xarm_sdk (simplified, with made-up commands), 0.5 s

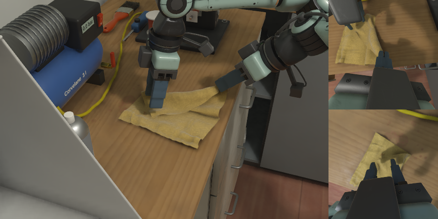R 523 -183 44, 18 10 -98, 34 -94 -4, 38. L 373 -229 58, 68 -21 -70, -45 -88 -17, 2. Camera 404 461 541, 12 -77 -63, -99 -13 -2
right.set_servo_cartesian([523.2, -183.3, 44.3, -177.9, -11.8, 19.6])
right.set_gripper_position(345)
left.set_servo_cartesian([373.3, -229.4, 57.9, -166.3, -43.8, -36.5])
left.set_gripper_position(18)

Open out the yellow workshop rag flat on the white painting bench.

right.set_servo_cartesian([513.5, -177.3, 17.0, -177.9, -11.8, 19.5])
right.set_gripper_position(356)
left.set_gripper_position(33)
